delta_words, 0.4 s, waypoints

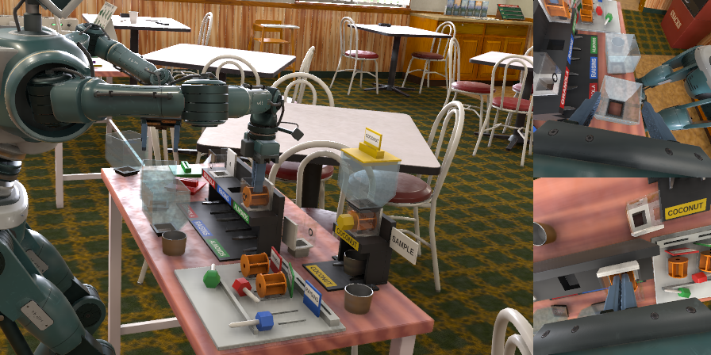R 19 510 1469, -1 100 -1, 39 0 -92, 2. L -247 499 1703, 9 70 -71, -99 0 -12, 73. Base. Camera 667, 3 31 95, 100 -8 0

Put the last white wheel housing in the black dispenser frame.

R right 0 tipright 1 open 11 L right 0 B499500500
